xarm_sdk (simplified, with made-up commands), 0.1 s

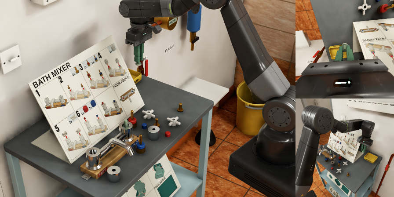R 663 78 164, -2 7 -100, -18 98 7, 10. Base. Camera -500 1161 1046, 59 -58 -56, -70 -72 0
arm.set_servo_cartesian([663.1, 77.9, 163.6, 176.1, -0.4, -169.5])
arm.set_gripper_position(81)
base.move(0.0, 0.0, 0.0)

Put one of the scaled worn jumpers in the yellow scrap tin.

arm.set_servo_cartesian([710.4, 53.9, 148.7, 176.3, -0.2, -169.6])
arm.set_gripper_position(0)
base.move(-0.1, 0.0, 0.0)
